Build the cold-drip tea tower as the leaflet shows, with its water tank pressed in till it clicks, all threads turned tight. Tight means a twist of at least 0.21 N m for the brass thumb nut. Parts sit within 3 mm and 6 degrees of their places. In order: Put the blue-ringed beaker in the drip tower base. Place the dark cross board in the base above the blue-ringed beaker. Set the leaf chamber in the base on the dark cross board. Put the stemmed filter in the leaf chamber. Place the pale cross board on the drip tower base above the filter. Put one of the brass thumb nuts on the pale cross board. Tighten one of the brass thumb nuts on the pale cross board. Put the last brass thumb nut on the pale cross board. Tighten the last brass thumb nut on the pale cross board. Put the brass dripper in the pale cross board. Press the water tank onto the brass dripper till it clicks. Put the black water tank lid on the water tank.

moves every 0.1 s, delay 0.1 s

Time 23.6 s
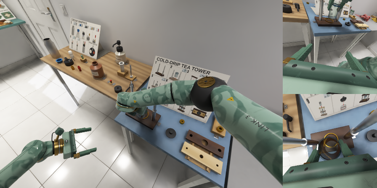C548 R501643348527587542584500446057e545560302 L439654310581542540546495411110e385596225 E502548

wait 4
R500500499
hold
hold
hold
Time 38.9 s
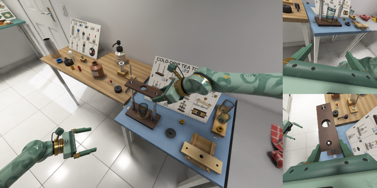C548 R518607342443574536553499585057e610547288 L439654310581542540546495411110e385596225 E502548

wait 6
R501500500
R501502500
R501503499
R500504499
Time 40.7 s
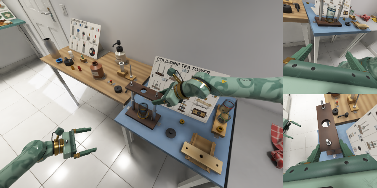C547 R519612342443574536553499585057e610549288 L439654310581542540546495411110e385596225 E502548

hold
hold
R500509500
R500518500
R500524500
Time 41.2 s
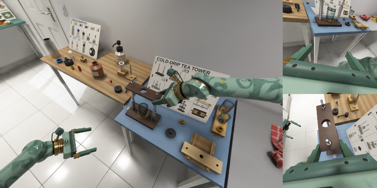C547 R519613342443574536553499585057e609550288 L439654310581542540546495411110e385596225 E502548

R500524499
R500524499e495512501
R501524500500501500500
R500525500
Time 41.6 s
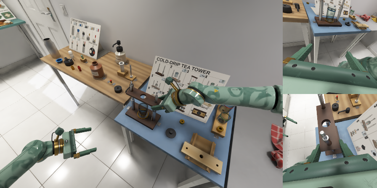C548 R519624342443574536553499585057e608556288 L439654310581542540546495411110e385596225 E502548

R500524500
R500520500
R500515500
R500508499
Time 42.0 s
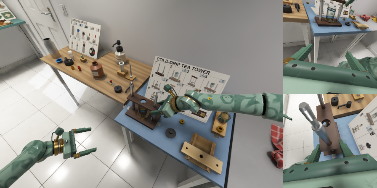C548 R519634342443574536554500584057e605562288 L439654310581542540546495411110e385596225 E502548

hold
hold
hold
R501500500
R501502500500499501500
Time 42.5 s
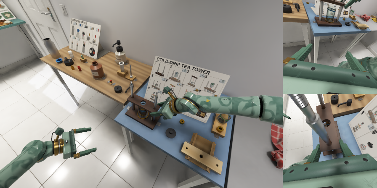C548 R519636342443574537554499584057e605564288 L439654310581542540546495411110e385596225 E502548

R500503500
R500502500
R500502500
R500502500
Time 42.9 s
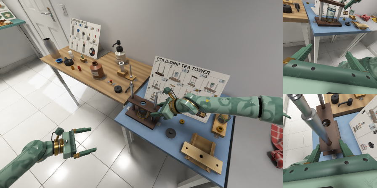C548 R519638342443574536553500585057e605564288 L439654310581542540546495411110e385596225 E502548

R500502500
R500503500
R500504500
R500500500
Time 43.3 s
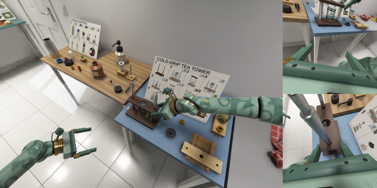C547 R519638343442573536553500585057e604565288 L439654310581542540546495411110e385596225 E502548

hold
hold
hold
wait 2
R500500500500500500515
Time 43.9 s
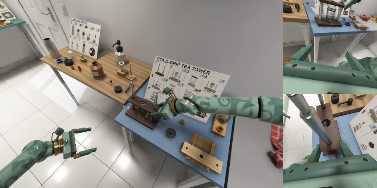C547 R519638342443574536553500585057e604564288 L439654310581542540546495411110e385596225 E502548

hold
hold
hold
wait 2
R501488499
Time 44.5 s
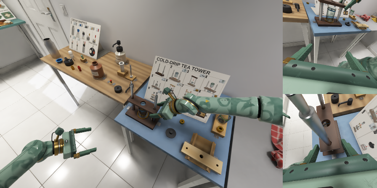C548 R519638342443574536553500585072e604564288 L439654310581542540546495411110e385596225 E502548

R502476499
R510471500499503499500
R520475500499506498503
R535482501498509498500
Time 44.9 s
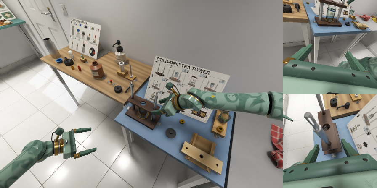C548 R522629342444574537556500583075e608560287 L440654310581542540546495411110e385596225 E502548

R548490501498512498500e526487479
R555495501497515497500e527488476
R557498501497516497500e524491475
R557502501497516497500e522494474
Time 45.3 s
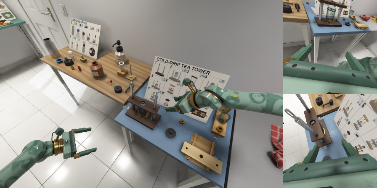C547 R542625343455578544570500571075e618555279 L439654310581542540546495411110e385596225 E502548

R557505501496516497503e519495475
R557509500496517497500e516496477
R556511500496517497500e513497480
R556513499496517497500e510498483
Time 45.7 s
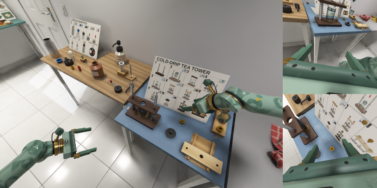C548 R566628343469581549585500552078e626553268 L439654310581542540546495411110e385596225 E502548

R556514499495518497500
R556514499495518498500
R556514498495518498500
R556512498495518498500
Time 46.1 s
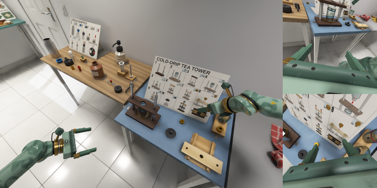C548 R590633342485586549596501529078e630552261 L439654310581542540546495411110e385596225 E502548

R555511498495518499500
R551510499495516499500
R546509499495514499500
R535507499496511499500e499498503
